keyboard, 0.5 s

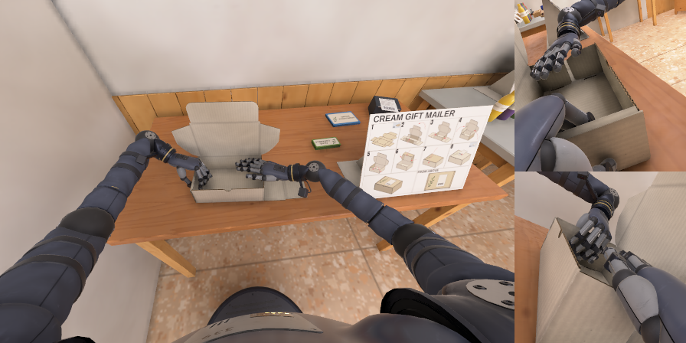R -5 576 408, -57 82 -2, -78 -54 32, 28, tips 51 105 74, 26 143 97, 4 154 102, -18 144 97, -40 123 84. L -220 557 388, 22 90 -37, -98 20 -8, 5, tips 17 -35 122, 21 -55 124, 4 -55 124, -12 -67 121, -27 -90 109. Base. Head -7 51. Camera 1369, 0 77 64, 100 0 0

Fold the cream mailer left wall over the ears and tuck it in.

L> f10 z3 thumb 1 9 3 index 1 -3 1 middle 0 -2 2
